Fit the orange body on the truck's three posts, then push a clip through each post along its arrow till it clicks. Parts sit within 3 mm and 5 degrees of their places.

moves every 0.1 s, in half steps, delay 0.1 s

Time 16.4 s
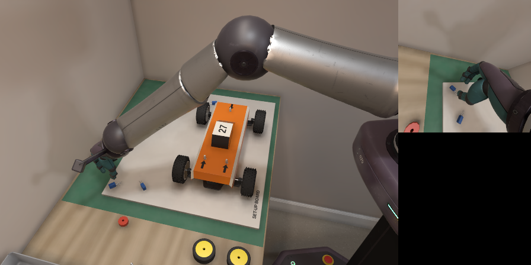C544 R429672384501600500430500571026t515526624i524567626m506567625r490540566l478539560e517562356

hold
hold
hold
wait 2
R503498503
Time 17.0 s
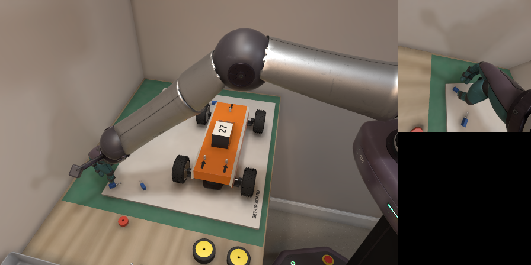C544 R428674384500600500431500572026t515526624i524567626m506567625r490540566l478539560e516565355

hold
hold
hold
hold
R506516501500496500500
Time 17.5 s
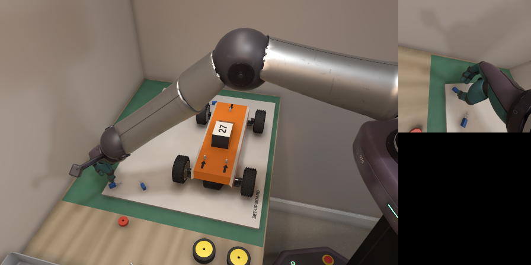C544 R428674384500600500431500572026t515526624i524567626m506567625r490540566l478539560e516565355

R507532502500492500500
R508548504500492500500
R506548501498494501500
R504542499
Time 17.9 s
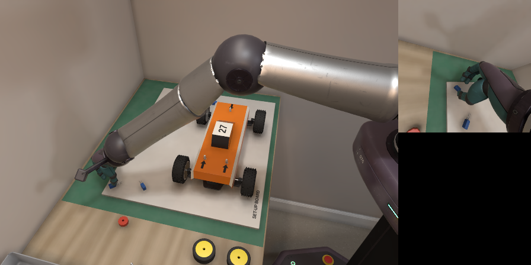C544 R429680385500600500428500570026t515526624i524567626m506567625r490540566l478539560e516568356

R504532499t500505500i500494500m500495500
R503518500
Ri500494500m500495500
Rt500504500i500494500m500495500
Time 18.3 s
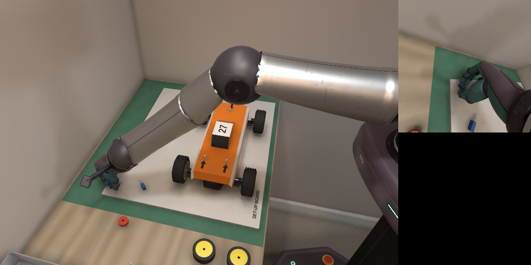C544 R429685385500600500428500569017t515530624i524562626m506563625r490540566l478539560e516574356

Ri500494500m500495500
Rt500504500i500494499m500495500
Rt500504500i500493499m500495500
Rt500499500i500498500m500495500
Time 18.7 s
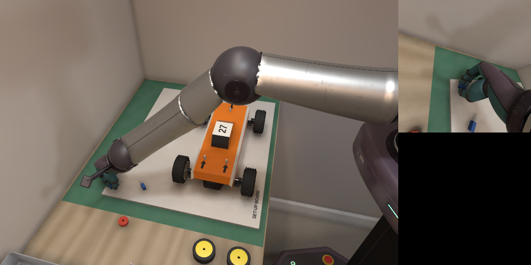C544 R429685385500600500428500569008t515533624i524556626m506557625r490540566l478539560e516574356

Rt500504499i499498499m500498499
Rt501512496i498496498m500497497r500500498l501500498
Rt502519494i498493497m499495496r500500497
Ri498492497m499494497r500500497l501500497
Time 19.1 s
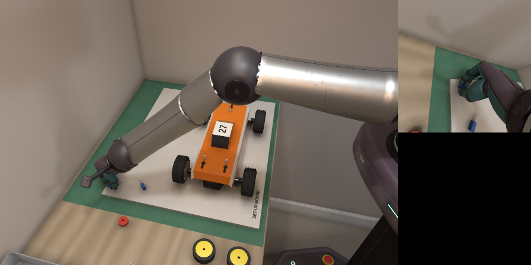C544 R429686385500600500428500569006t515534624i523555625m506556625r490540565l479539559e516574356

Ri498491497m499493497r500500497
Rr500500497l501500497
Rr500500497
Rr500500497l500500498
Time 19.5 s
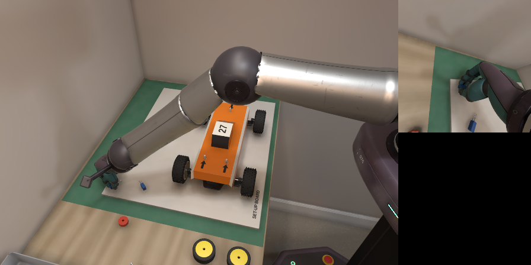C544 R429685385500600500428500569005t515535624i523555626m505556625r490540561l479539555e516574356

Rt501516494m500493497r500500497l500500498
hold
Rr500501498l500501498
R507492499
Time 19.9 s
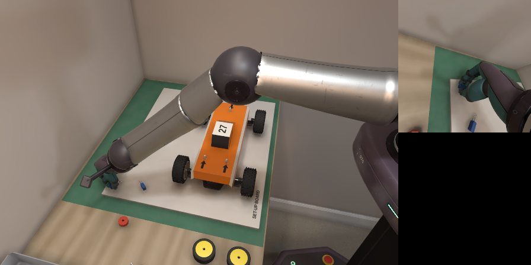C544 R429685385500600500428500569005t515535624i523555626m506556625r491540558l479539553e516574356

R514482499
R527472496r499501499l500501499e501456482
R542464495500498500500e501440473
R558458492502494499500
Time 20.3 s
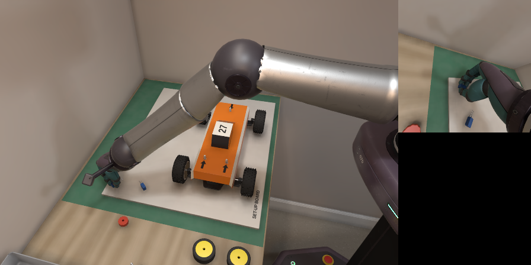C544 R433682384500600500427500569005t515535624i523555626m506556625r490541557l478541551e516567354

R573452492502490499500r500502499l500501499
R582452490501486502500
R586454492501484502500
R582458493500484500500
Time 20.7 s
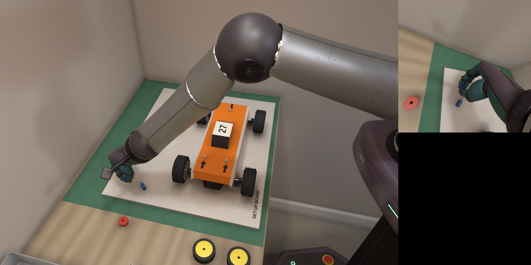C544 R443675383499600501423499564005t515535624i523555626m506556625r490543556l478542550e517556347

R577462494500484500500e511476396
R582462493500482500500e515488391
R593458494500480500500
R607452493501476502500
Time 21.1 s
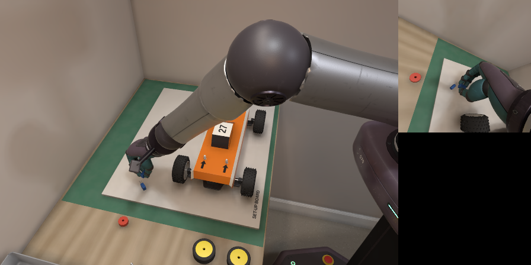C544 R457668382499600501417499556005t515535624i523555626m506556625r490543556l478542550e519550327

R621450495501474502500
R631454494501472502500e522488441
R636460496501472502500e518484468
R625478502500474503500e504500486
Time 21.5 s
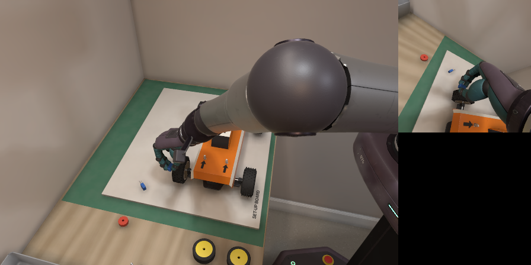C544 R478660381498600502409497542005t515535624i523555626m506556625r490543556l478542550e524549312

R607498509500478503500e492520499
R576518511500484500500e484532515
R546528512499490498500e482534519
R523522510
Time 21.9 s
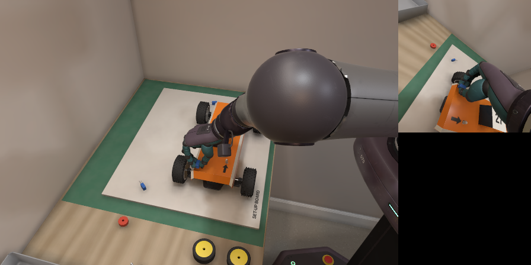C544 R495660382496600502405496530005t515535624i523555626m506556625r490543556l478542550e523551310

hold
hold
hold
hold
hold
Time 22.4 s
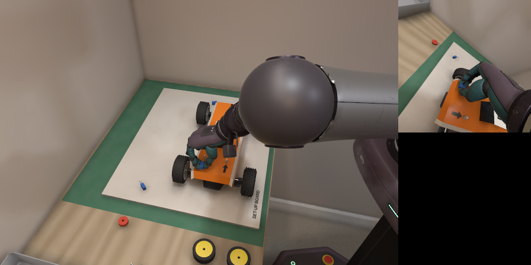C544 R497662383497600501404497529005t515535624i523555626m506556625r490543556l478542550e522554312

hold
R500500500
R500502500
hold
R501500502
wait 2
R503502503500498503500
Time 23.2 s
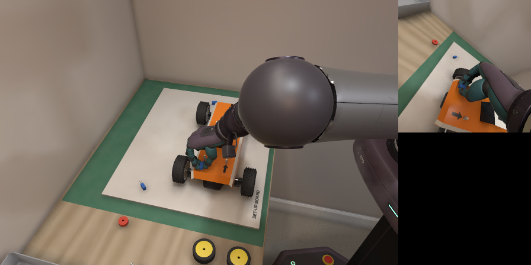C544 R497662383497600501404497529005t515535624i523555626m506556625r490543556l478542550e522554312

R504504505
R505504509500500503500
R503500510
R503498510
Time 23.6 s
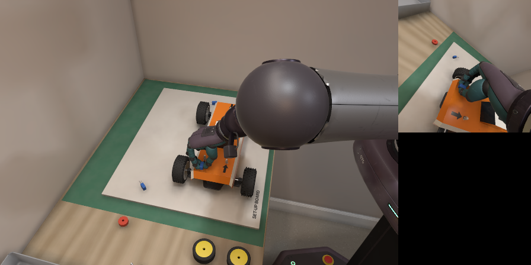C544 R497663384496600501404495529005t515535624i523555626m506556625r490543556l478542550e521555313

R505498509
hold
hold
hold
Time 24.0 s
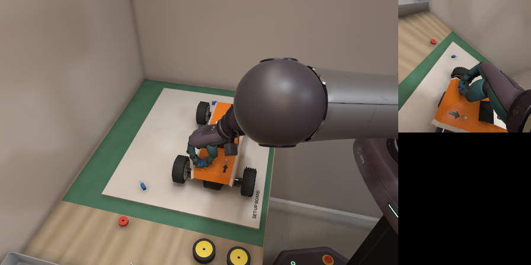C544 R497663385495600501404495529005t515535624i523555626m506556625r490543556l478542550e521555314

hold
R503500507t501515495i498490496
R504500512
R505500516
R505498516
R507498515
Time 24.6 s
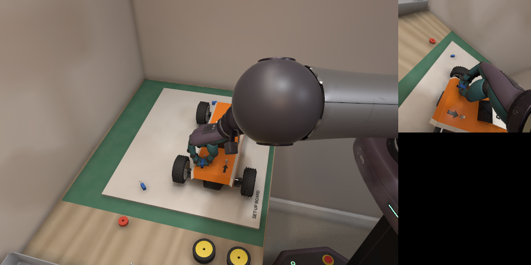C544 R497663386495600501404495529005t515535624i523554626m506556625r490543556l478542550e520556315

R506498513
hold
R505500509
R503500503
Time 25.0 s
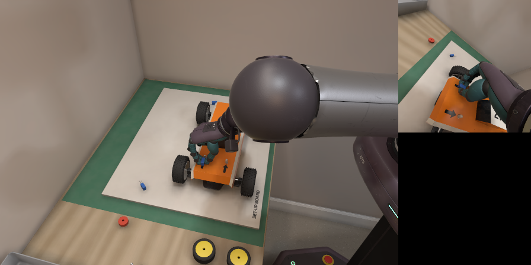C544 R498663387495600501404495529005t516535624i523555626m506556625r490543556l478542550e520556317

R502500499
R502500496
R501500492
hold
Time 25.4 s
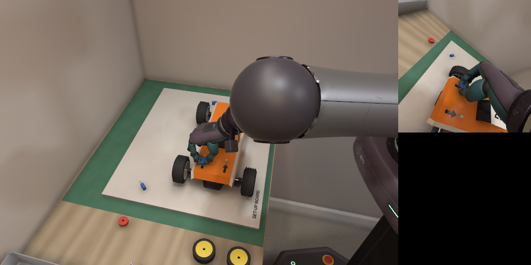C544 R498663387495600501404495529005t515535624i523555626m506556625r490543556l478542550e520556316

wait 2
R502498499t501508498i499495498m500497499
R503500500t501500500i500499500m500499500
R504500502t500498500i500502500m500502500
R503498500498498501500t500496500i500504500m500504500
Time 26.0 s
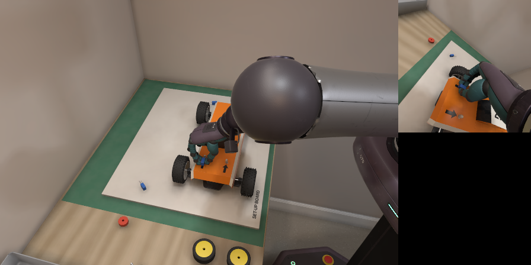C544 R498663387495600501404495529007t514534624i523555626m506556626r490543556l478542550e520556316

R498484501498496501500t500493500i500512500m500508500r500499502l500499501
R490470500500492500500t500495500i500510500m500507500r500497503l501498505
R463460499500480500500t501498500i500505500r500498506l500499504
R432462496500464497500r500499504l501498504
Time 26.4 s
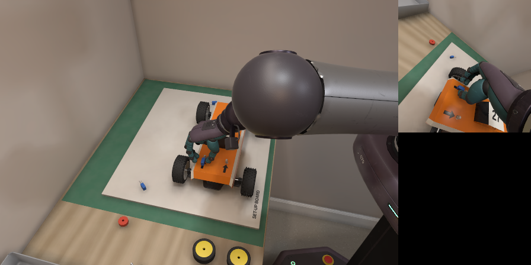C544 R497660387495600501404495526022t514528624i523566626m506564625r490541558l478540553e520554316

R398482492500450497500i501499500l501499504
R380502491500440497500r500500502l501499504
R376526489500438497500r500500502
R382538490500440497500r500500502e473566550
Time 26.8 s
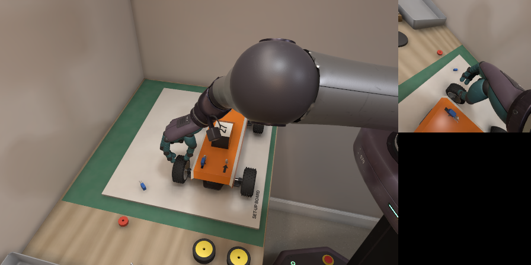C544 R479658385497600499400497496022t515528624i524565626m506565625r490540563l479539558e520553320

R393546491500444497500r500500502l500500501
R404550493500448497500r500500502
R421552494502456499500r500500502
R439550495502462499500
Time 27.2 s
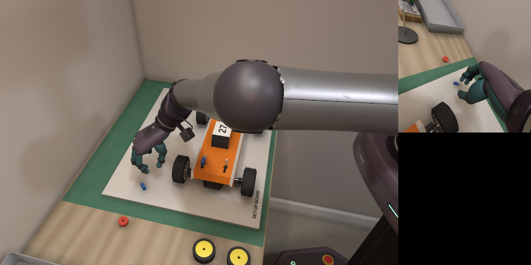C544 R460666384500600499407500463022t515528624i524565626m506565625r490540565l479539559e515564329

R461546496501472502500
R475538497501482502500
R489524499
R496510498500496500500
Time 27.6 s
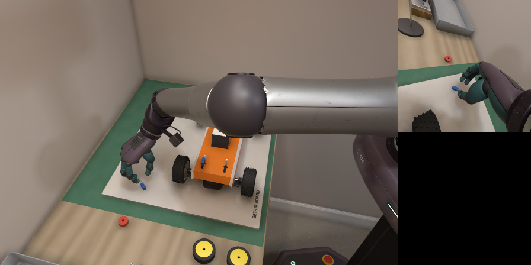C544 R453674383500600500414500449022t515528624i524565626m506565625r490540566l479539559e514574337

R502502499
hold
hold
R500514500498496501500e500520503
R502530499498492501500
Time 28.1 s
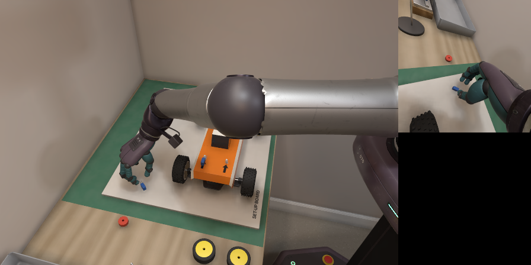C544 R453675383501600500415501448022t515528624i524565626m506565625r490540566l479539559e514576338

R503544500500492500500
R503548500
R501542502501498502500
R502532499t500505500i500493500m500495500
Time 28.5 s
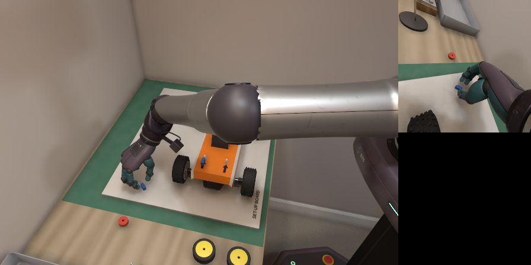C544 R453681383501600500417501444022t515528624i524565626m506565625r490540566l479539559e514581340

hold
Ri500493499m500495500
R503500500500500500500t500504500i500493499m500494500
Rt500504500i500494500m500495500
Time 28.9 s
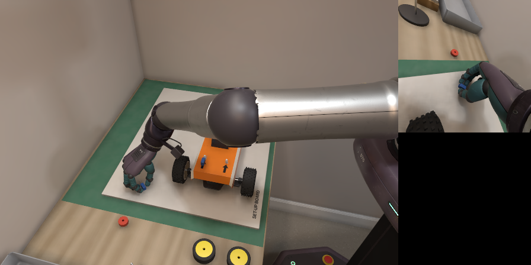C544 R452685383500600500417500444012t515533624i524558626m506560626r490540566l479539559e514584341

Rt500502500i499495500m500494500
Rt500504499i499499499m500498499
Rt501511496i498497497m500496497r500500498l500501498
Rt502518494i498494497m500494496r500500497l501500497
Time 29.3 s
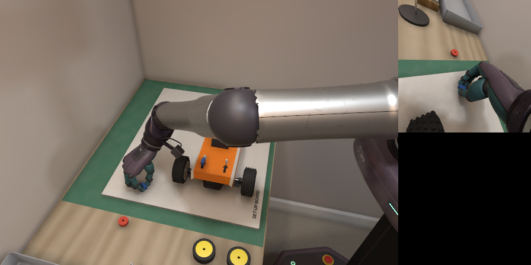C544 R453685383500600500417500444007t515533625i524554626m506556626r490540566l479539559e514584341

Rt502517494i498492497m500493496l501500497
Ri498491497r500500497l501501497
Rm499492496r500500497l501500498
Rr500500497l500500498
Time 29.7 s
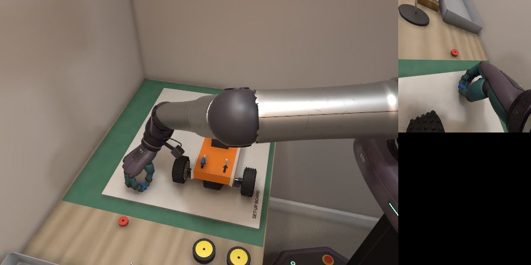C544 R453685383500600500417500444005t515536624i523555625m507556625r490540562l479539556e514584341

Rr500500497l500500498
hold
Rt501516495m500493497r500501497l500501498
R503496500
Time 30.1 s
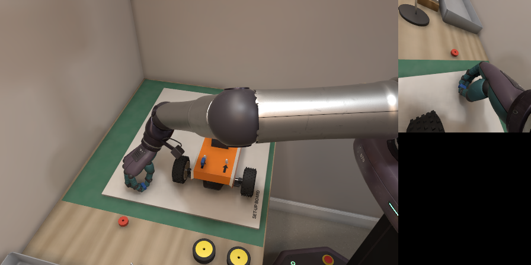C544 R453685383500600500417500444005t515536624i523555625m506556625r490540559l479540553e514584341

R506486498
R513472497r499501499l500501499
R526456494500502500500e497466474
R541446490500506500500e500452462
